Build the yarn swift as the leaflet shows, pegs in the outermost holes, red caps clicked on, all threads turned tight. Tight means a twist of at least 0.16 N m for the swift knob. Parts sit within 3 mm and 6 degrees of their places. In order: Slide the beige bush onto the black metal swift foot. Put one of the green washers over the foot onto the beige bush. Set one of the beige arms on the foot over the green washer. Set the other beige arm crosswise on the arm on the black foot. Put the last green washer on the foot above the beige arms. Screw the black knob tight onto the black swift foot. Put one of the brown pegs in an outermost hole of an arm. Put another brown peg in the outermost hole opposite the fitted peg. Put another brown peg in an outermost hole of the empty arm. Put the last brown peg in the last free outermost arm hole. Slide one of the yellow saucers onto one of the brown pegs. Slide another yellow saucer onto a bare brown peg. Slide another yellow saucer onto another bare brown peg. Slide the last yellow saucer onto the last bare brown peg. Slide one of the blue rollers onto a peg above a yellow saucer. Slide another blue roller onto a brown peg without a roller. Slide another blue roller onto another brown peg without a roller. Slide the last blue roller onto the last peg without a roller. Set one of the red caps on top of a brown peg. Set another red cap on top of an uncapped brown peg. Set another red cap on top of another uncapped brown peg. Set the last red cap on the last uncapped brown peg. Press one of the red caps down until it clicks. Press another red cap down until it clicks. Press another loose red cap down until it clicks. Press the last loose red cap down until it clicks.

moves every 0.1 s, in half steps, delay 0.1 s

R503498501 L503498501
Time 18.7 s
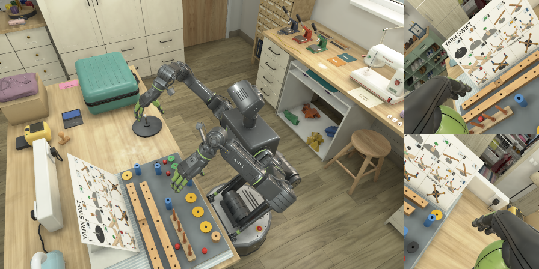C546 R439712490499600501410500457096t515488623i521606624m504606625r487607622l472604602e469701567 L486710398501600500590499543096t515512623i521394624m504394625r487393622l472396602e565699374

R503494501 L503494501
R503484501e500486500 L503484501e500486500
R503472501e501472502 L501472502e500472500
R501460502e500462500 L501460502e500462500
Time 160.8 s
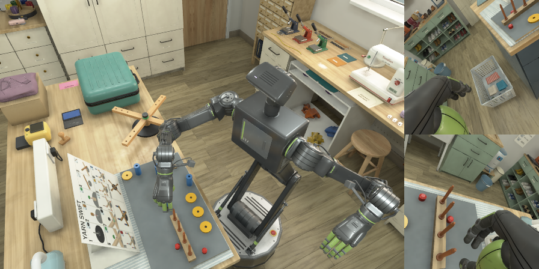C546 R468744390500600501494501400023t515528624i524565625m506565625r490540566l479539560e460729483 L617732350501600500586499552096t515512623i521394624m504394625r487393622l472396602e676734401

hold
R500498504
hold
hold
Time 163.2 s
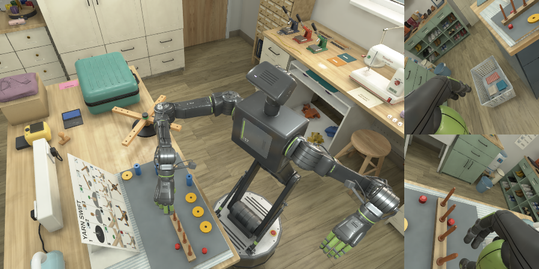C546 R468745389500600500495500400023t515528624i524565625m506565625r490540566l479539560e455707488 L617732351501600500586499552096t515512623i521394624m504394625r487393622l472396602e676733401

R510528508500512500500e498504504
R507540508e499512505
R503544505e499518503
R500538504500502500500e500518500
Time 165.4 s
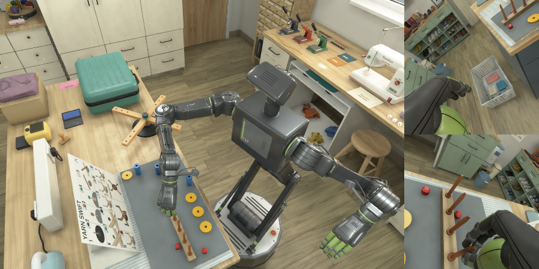C546 R470756390500600500489500401003t515538625i523557626m506553625r490540566l479539559e455711490 L617732351501600500586499552096t515512623i521394624m504394625r487393622l472396602e676734401

R499464505m500497498l501500497
R492440514500502500500t501509497i499494498m500496498r500500497
R486422527500506500500m500497499r500500497l501501498
R475418548500514500500t501507498i499493498l500500498
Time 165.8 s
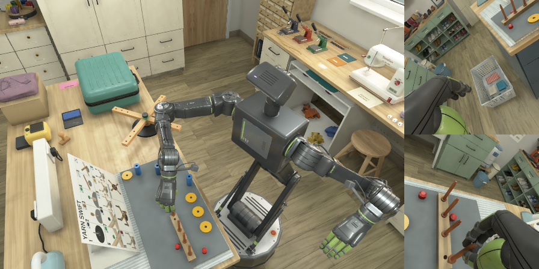C546 R469747392500600500487500401000t515541624i524558625m506551624r490540562l479539556e455708491 L617732350501600500586499552096t515512623i521394624m504394625r487393622l472396602e676734401

R463428569498522501500m500499500r500500497l500500498e492462561
R451450586497526499500l500500498e494474579
R446472596500528500500t501508498r500501497l500501498e497488588
R443490600500530500500e503498590
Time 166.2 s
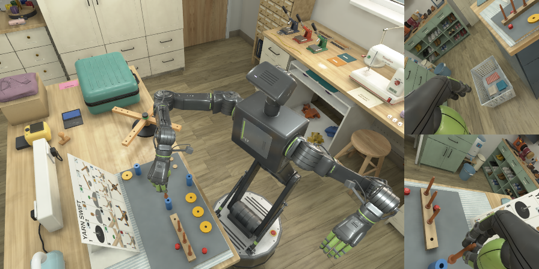C546 R460734407500600499471499404000t515541624i524558625m506551624r490540559l479540554e453701504 L617732351501600500586499552096t515512623i521394624m504394625r487393622l472396602e676734401

R445496599500530500500i498493498l500501498e508502594
R445500599500530500500t502508497i498492497r499501498
R445498599500530500500
R445500599500528500500
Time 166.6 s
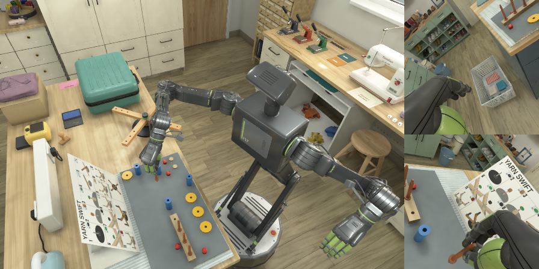C546 R448733429500600498450498414000t514541624i524558626m506551624r490541557l478541552e455701524 L617732351501600500586499552096t515512623i521394624m504394625r487393622l472396602e676734401

R445500599501528502500r500502499l500501499
R442500598501530502500
R442500598500530500500
R444500597500530500500
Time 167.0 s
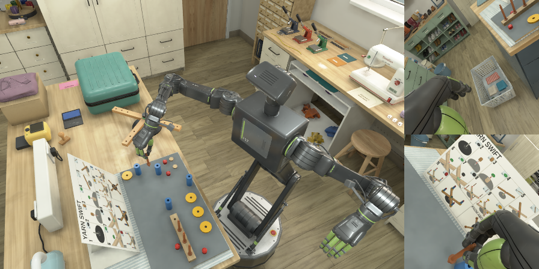C546 R435734450499600498432497427000t514541624i524557625m506550624r490543555l478542551e461703542 L617732351501600500586499552096t515512623i521394624m504394625r487393622l472396602e676734401

R444500597501530502500
R444502597501530502500
R444502597501530502500
R444500597501530502500
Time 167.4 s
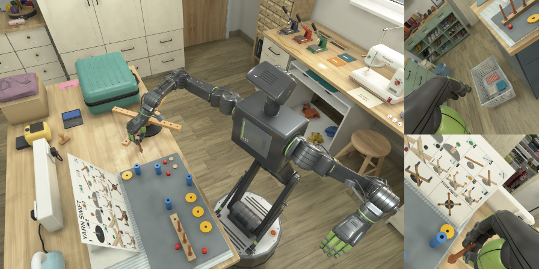C546 R423734472498600498417497445000t514541624i524557625m506550624r490543555l478542550e469705555 L617732351501600500586499552096t515512623i521394624m504394625r487393622l472396602e676734401

R446500596500530500500
R446502596500530500500
R444502597501530502500
R444500597501530502500
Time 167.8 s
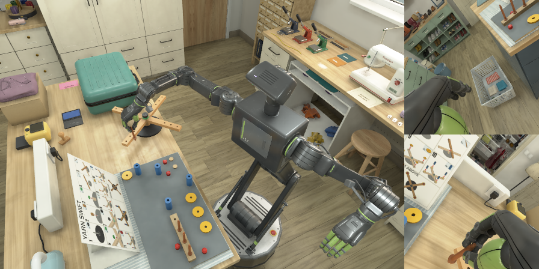C546 R409735496497600498405496468000t514541624i524557625m506550624r490543555l478542550e478706565 L617732351501600500586499552096t515512623i521394624m504394625r487393622l472396602e676734401

R445500594501530502500
R445502594501530502500
R444500597501530502500
R443500595501530502500t503508498i498491497m500500501e505506504
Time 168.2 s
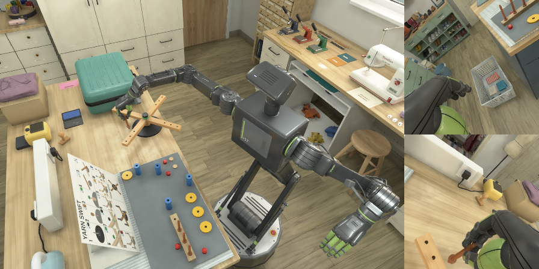C546 R396735517496600499401496490000t514541624i524557625m506550624r490543555l478542550e481706567 L617732351501600500586499552096t515512623i521394624m504394625r487393622l472396602e676734401

R445502594501530502500e497506499
R445502594502530503500
R445500594502530503500
R445500594501530502500
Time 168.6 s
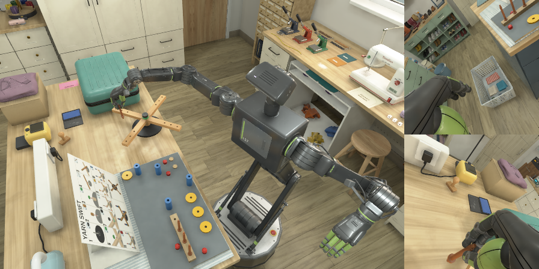C546 R386736536495600500401495510000t515541624i524557626m506550625r490543555l478542550e480706567 L617732351501600500586499552096t515512623i521394624m504394625r487393622l472396602e676734400

R445500591501530502500
R447502586501530502500
R452506578501526502500e468492463
R464512559502520503500e476490472 Le503496505
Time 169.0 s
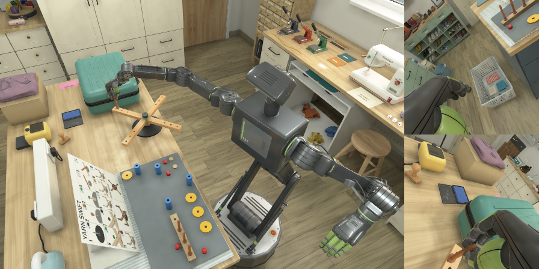C546 R373737558495600501406495534000t515541624i524557626m506550625r490543555l478542550e472706559 L617732351501600500586499552096t515512623i521394624m504394625r487393622l472396602e676734401

R478516537504512502500
R489508516501506502500
R498500504501502502500t503507497i498492497
Rt503506498i499493498m500501500r500500501l501500501
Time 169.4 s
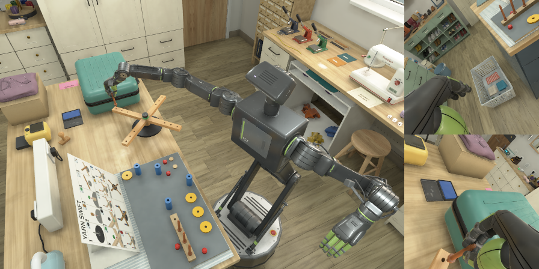C546 R369739564494600502408494539000t515541624i524557626m506550625r490543555l478542550e470705557 L617732351501600500586499552096t515512623i521394624m504394625r487393622l472396602e676733401

Rl501499501
Rr500499501
hold
R500498496
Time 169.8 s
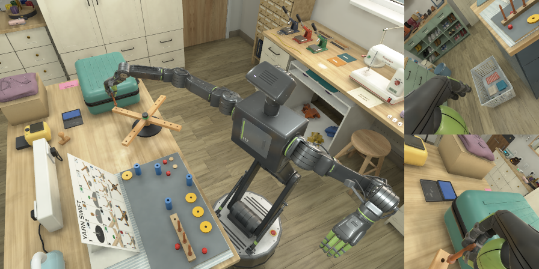C546 R369739564494600503408493539000t515540624i525557626m506551625r490542557l479541551e470705557 L617732351501600500586499552096t515512623i521394624m504394625r487393622l472396602e676733401

R500498493
hold
hold
hold
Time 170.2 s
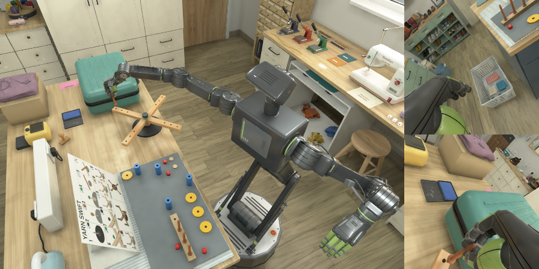C546 R369739563494600503408493539000t515540624i525557626m506551625r490542557l479541552e470705557 L617732351501600500586499552096t515512623i521394624m504394625r487393622l472396602e676733401

R501504497498500504500
R501512495494500506500
hold
hold
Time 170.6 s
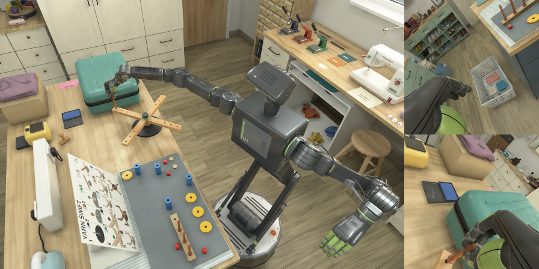C546 R369741563491600500409492540000t515540624i525557626m506551625r490542557l479541552e472706558 L617732351501600500586499552096t515512623i521394624m504394625r487393622l472396602e676733401

R501498497
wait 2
R501500497501500502500
R501504497
R498508501
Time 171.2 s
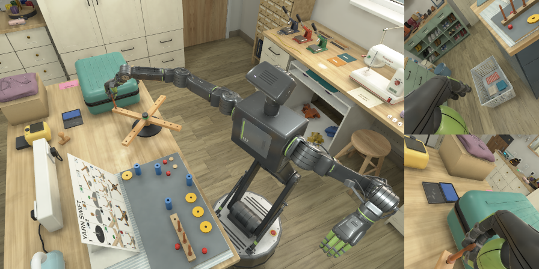C546 R369742562490600500409491540000t515540624i525557626m506551625r490542557l479541552e472706559 L617732351501600500586499552096t515512623i521394624m504394625r487393622l472396602e676733401

R498512504
R499510503
R500506500
R500502500
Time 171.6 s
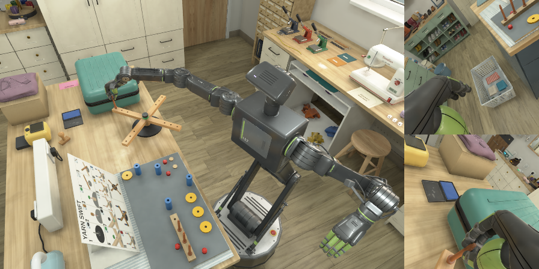C546 R369744563491600500409491540000t515540624i525557626m506551625r490542557l479541552e472706559 L617732351501600500586499552096t515512623i521394624m504394625r487393622l472396602e676733401

R501500497
R501498497
hold
hold
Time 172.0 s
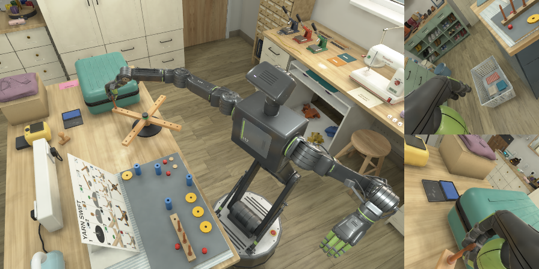C546 R369745563491600500409491540000t515540624i525557626m506551625r490542557l479541552e472706559 L617732351501600500586499552096t515512623i521394624m504394625r487393622l472396602e676733401

hold
R502502496
R502506496
R501506497
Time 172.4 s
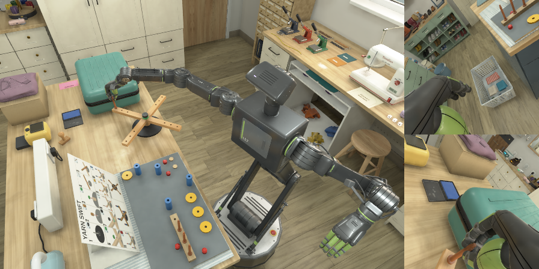C546 R369746563490600500409491539000t515540624i525557626m506551625r490542557l479541552e472706559 L617732351501600500586499552096t515512623i521394624m504394625r487393622l472396602e676733401

R501504497
R501502497
R502500499
hold
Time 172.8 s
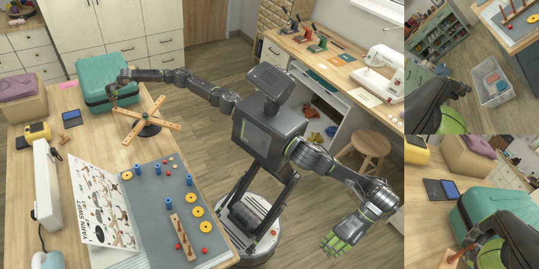C546 R369747563490600500409491540000t515540624i525557626m506551625r490542557l479541552e472707559 L617732351501600500586499552096t515512623i521394624m504394625r487393622l472396602e676733401

hold
Rt502504499i498495498
R501500497t501501499i499498499
Rt500499500i500501500m500501500
R501496497t500497500i500503500m500504500
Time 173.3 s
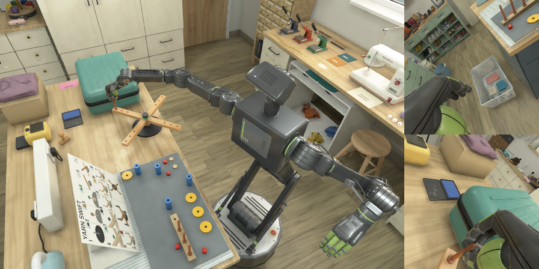C546 R369747563490600500409491540000t515539624i525558626m506551625r490542557l479541552e472707559 L617732351501600500586499552096t515512623i521394624m504394625r487393622l472396602e676733401

R501482497t500495500i500505500m500506500
R503464493t500487500i500513499m500519500r500498503l500499502
R511444479500494500500i500513499m500520500r500498506l500498505
R521436462500488500500i499508499r500499506l500499504
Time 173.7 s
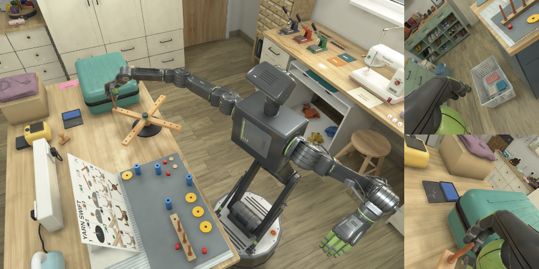C546 R370740561490600500408491538025t515529624i525570625m506568625r490540560l478540554e473706559 L617732351501600500586499552096t515512623i521394624m504394625r487393622l472396602e676733401

R535450439500482500500i499499500m500502500r500499503
R547472415499476498500m500497501r500500502l500500502
R552490405501472497500i500496501r500500502
R555500401501470497500t500499500i500498500r500500502
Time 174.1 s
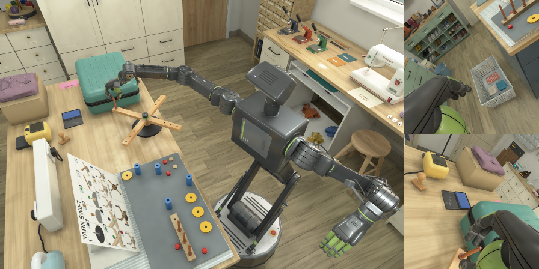C546 R378733547491600499403491525029t515526624i524570625m506570625r490540563l478539557e476706563 L617732351501600500586499552096t515512623i521394624m504394625r487393622l472396602e676733401

R554504400499472498500m500499500r500500502l501500502
R554506400498472497500
R555504401500470496500
R555504401501470497500
